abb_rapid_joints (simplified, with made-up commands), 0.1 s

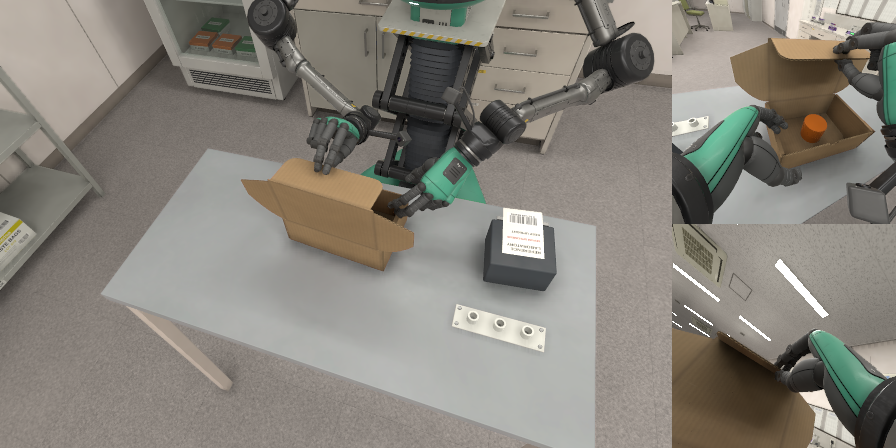R joints 66 25 -97 88 -62 -82 116, 615 -21 211, 99 0 -17, 17 1 99, 0, tips 15 40 125, 24 53 126, 6 53 124, -10 42 56, -22 42 51. L joints 26 44 -32 108 54 -45 47, 525 101 99, 1 -67 -74, -100 0 -1, 68, tips 15 -5 124, 24 -88 126, 6 -89 125, -10 -41 66, -22 -39 59. Torso joints 246. Base. Camera 1054 270 747, -50 -33 -80, -43 90 -9
T_ROB_R: MoveAbsJ [65.9,24.5,-96.7,88.4,-61.7,-82.3,115.5], v10, fine, tool0;
T_ROB_R: g_MoveTo 0.0;
T_ROB_R: Set_thumb [14.9,40.4,124.7];
T_ROB_R: Set_index [23.5,53.2,125.9];
T_ROB_R: Set_middle [6.5,53.4,124.1];
T_ROB_R: Set_ring [-10.4,41.8,56.0];
T_ROB_R: Set_little [-21.9,41.7,51.0];
T_ROB_L: MoveAbsJ [26.0,44.0,-31.7,107.7,54.5,-44.7,47.4], v10, fine, tool0;
T_ROB_L: g_MoveTo 68.2;
T_ROB_L: Set_thumb [14.9,-5.2,124.3];
T_ROB_L: Set_index [23.9,-88.2,125.8];
T_ROB_L: Set_middle [5.9,-88.5,125.0];
T_ROB_L: Set_ring [-9.8,-40.7,66.2];
T_ROB_L: Set_little [-21.5,-38.9,59.4];
Set_torso [246.5];
Set_base [0.0,0.0,0.0];

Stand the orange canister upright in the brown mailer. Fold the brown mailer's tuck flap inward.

T_ROB_R: MoveAbsJ [65.4,23.5,-97.2,86.1,-61.8,-82.1,116.7], v100, fine, tool0;
T_ROB_R: Set_thumb [17.2,63.8,114.8];
T_ROB_R: Set_index [20.3,39.5,120.3];
T_ROB_R: Set_middle [5.5,43.8,119.4];
T_ROB_R: Set_ring [-10.1,41.7,56.5];
T_ROB_R: Set_little [-21.3,41.3,51.7];
T_ROB_L: MoveAbsJ [26.2,43.9,-31.9,107.0,54.7,-45.1,47.4], v40, fine, tool0;
T_ROB_L: g_MoveTo 68.4;
T_ROB_L: Set_thumb [14.6,-4.8,124.3];
T_ROB_L: Set_index [24.0,-88.3,125.8];
T_ROB_L: Set_middle [3.2,-89.2,125.6];
T_ROB_L: Set_ring [-9.8,-40.7,66.4];
T_ROB_L: Set_little [-21.3,-38.9,59.5];
